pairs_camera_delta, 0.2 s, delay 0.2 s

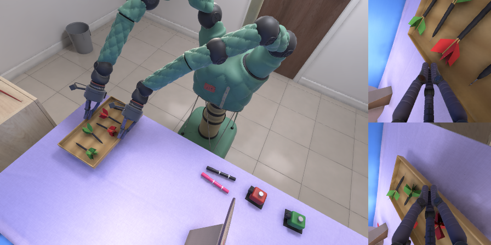R -456 -29 960, -41 88 23, -61 -45 65, 7. L -288 61 923, -46 89 3, -65 -36 67, 7. Camera 886, 10 -57 -82

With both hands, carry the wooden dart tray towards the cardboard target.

R: position x=+41 y=+23 z=-16 rotation rx=+0.0 ry=+0.0 rz=-0.2 grip=-7 | L: position x=+40 y=+21 z=-17 rotation rx=-0.1 ry=+0.0 rz=+0.1 grip=-7
